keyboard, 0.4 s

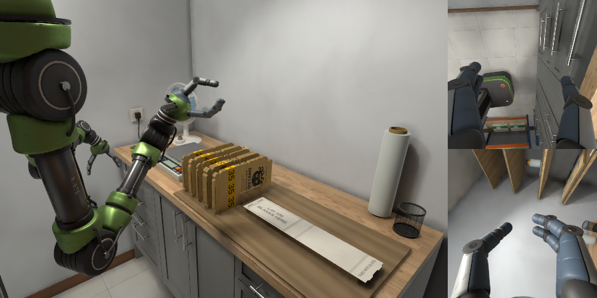R -22 130 773, 93 -33 -18, 27 91 -31, 33, tips 0 -26 145, 12 24 147, -12 24 147. L -629 611 1317, 1 100 3, 85 -2 52, 126, tips 0 75 145, 12 -74 147, -12 -74 147. Base. Camera 1538, 0 36 93, 100 0 0

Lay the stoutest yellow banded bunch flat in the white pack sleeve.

R> d20 f34 w33 k13 q10 j3
